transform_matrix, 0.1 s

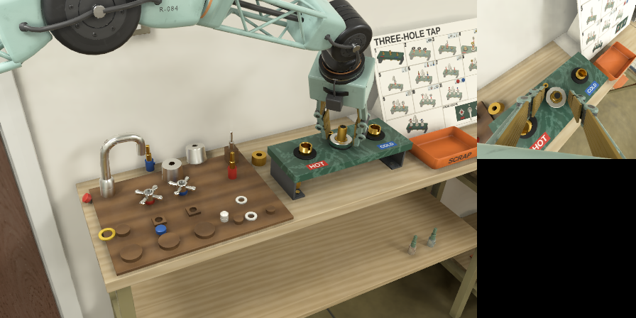R 1235 216 106, 34 28 -90, 64 -76 0, 65. Camera 588 -576 720, 35 74 -57, 91 -42 1
matrix: 0.686 0.644 0.338 1.235 0.578 -0.765 0.284 0.216 0.441 0.001 -0.897 0.106; gripper: 0.065

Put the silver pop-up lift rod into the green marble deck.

matrix: 0.674 0.664 0.323 1.230 0.597 -0.748 0.292 0.213 0.435 -0.004 -0.900 0.119
